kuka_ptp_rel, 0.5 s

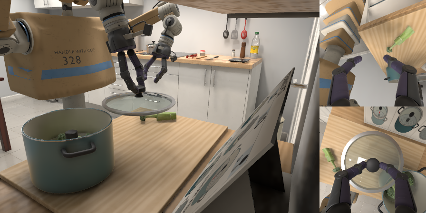R joints 133 18 -119 87 -63 23 -126, 513 -177 197, 34 10 -94, 29 -96 0, 28, tips 0 -22 146, 0 22 146. L joints 126 35 -114 110 -47 38 -19, 353 119 149, -14 -47 -87, 96 -29 0, 52, tips 0 35 146, 0 -34 147. Torso joints 455. Base. Camera 870 -644 341, -50 80 -32, 85 53 2

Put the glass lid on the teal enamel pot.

R: PTP_REL {A1 7.58, A2 17.30, A3 -1.90, A4 13.69, A5 -3.77, A6 -0.37, A7 -7.18}
R: GRIP(13.6)
L: PTP_REL {A1 -0.03, A2 -0.02, A3 -0.04, A4 -0.10, A5 0.00, A6 0.05, A7 -0.08}
L: GRIP(52.6)
